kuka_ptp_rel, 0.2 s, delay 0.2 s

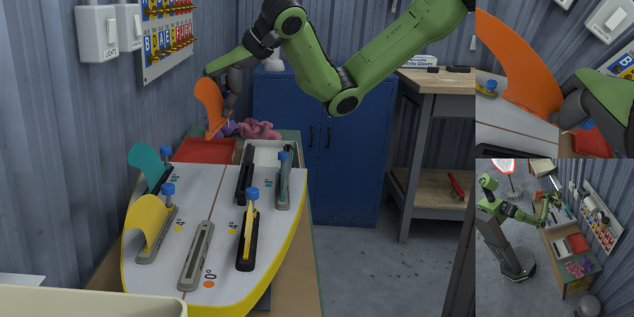R joints 27 32 110 -111 46, 523 -401 266, 2 -6 -100, 58 -81 6, 0, tips 15 39 124, 25 54 126, 6 53 125, -10 43 55. Torso joints 778. Base. Camera 999 274 485, -57 -74 -36, -80 61 1

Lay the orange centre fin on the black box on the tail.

SET_base({forward 0.0, left 0.0, turn_left -0.39})
